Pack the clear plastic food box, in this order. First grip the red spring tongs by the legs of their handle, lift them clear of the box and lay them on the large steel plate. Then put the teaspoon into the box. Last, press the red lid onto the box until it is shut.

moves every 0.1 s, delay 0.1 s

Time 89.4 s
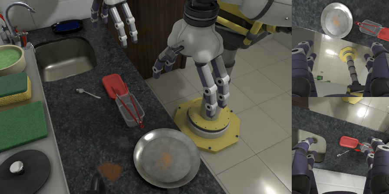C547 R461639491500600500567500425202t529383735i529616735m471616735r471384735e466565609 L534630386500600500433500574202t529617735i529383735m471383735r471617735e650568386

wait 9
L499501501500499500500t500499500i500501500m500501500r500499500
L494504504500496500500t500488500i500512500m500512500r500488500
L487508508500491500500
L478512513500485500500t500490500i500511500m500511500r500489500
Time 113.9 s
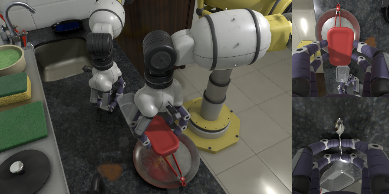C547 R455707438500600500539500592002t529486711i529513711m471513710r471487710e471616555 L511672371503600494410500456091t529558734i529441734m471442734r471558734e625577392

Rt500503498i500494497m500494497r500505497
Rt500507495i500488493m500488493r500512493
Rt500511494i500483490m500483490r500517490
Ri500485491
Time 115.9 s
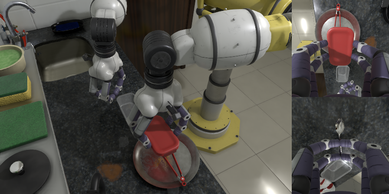C547 R456692437494600496539506592000t529489709i529509708m471513710r471487711e470606558 L511672371503600494410500456091t529558734i529441734m471442734r471558734e625577392

R511464490495510494500e502487503
R518459486493514491500e502487502
R524462480491518488500t500505497i500493496r500518487
R529472477490520487500m500485491r500519486
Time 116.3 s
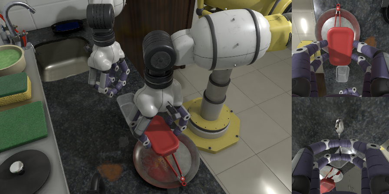C547 R463676431504599487558509581000t530488709i529508709m471512710r471487711e471601560 L511672371503600494410500456091t529558734i529441734m471442734r471558734e624577392

R530485475490521487500t500506497i500492496r500520486
R531493474490520487500i500491495m500484490r500520485
R529499477490518487500
R527500479490517488500
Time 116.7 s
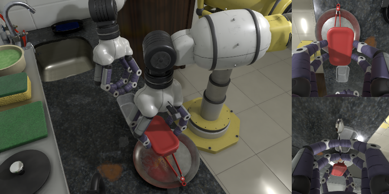C547 R476671420515595471580506560000t530489709i529508709m471512709r471487711e469603562 L511672371503600494410500456091t529558734i529441734m471442734r471558734e624577392

R523501482491515490500
R520502484492512492500
R515505488494509493500
R510507492495506494500
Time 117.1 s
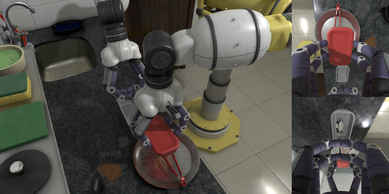C547 R484672413518589459590502543000t530489709i529508709m471512709r471487711e466605565 L511672371503600494410500456091t529558734i529441734m471442734r471558734e625577392

R506506496
hold
hold
hold
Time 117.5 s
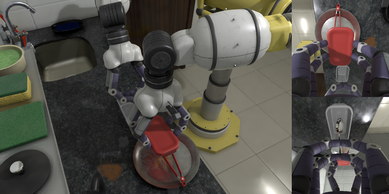C547 R486673412520588456591500541000t530489709i529508709m471512709r471487711e465607566 L511672371503600494410500456091t529558734i529441734m471442734r471558734e624577392

hold
hold
R498503503496500498500
R496506507491500496500
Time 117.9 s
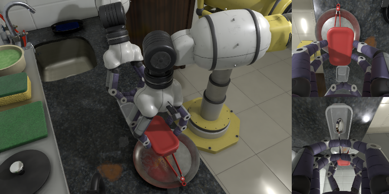C547 R486673412521587455591500541000t530489709i529508709m471512709r471487711e464608568 L511672371503600494410500456091t529558734i529441734m471442734r471558734e624577392

R493510512487500494500i500492496m500485491r500521484
R493511514484500493500
R494513513484500492500
R494514512485500492500
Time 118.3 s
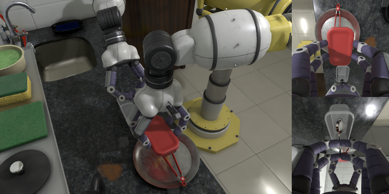C547 R484677416527574439591501541000t530489710i529508709m471512709r471487711e454620585 L511672371503600494410500456091t529558734i529441734m471442734r471558734e625577392

R495516509488500493500
R497516507490499495500
R499515504492499496500
R499513502495500497500
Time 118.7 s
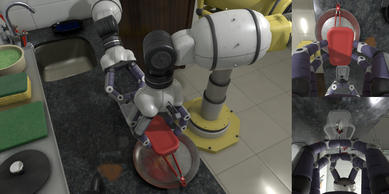C547 R483683418532563429591500541000t530489710i529508709m471512709r471487711e450634596 L511672371503600494410500456091t529558734i529441734m471442734r471558734e625577392

hold
R500502500
hold
R500501500500500500500m500485492r500521483
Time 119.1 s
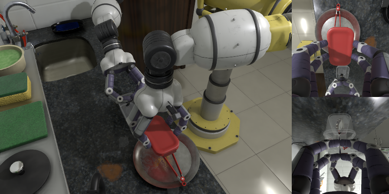C547 R483684419533561428591500541000t530489710i529508709m471512709r471487711e450636597 L511672371503600494410500456091t529558734i529441734m471442734r471558734e625577392

Rt500504497i500494497m500488494r500517487
Rt500501499i500498499m500496498r500506496
Rt500499500i500501500m500501500r500499500
Rt500497500i500503500m500503500r500497500
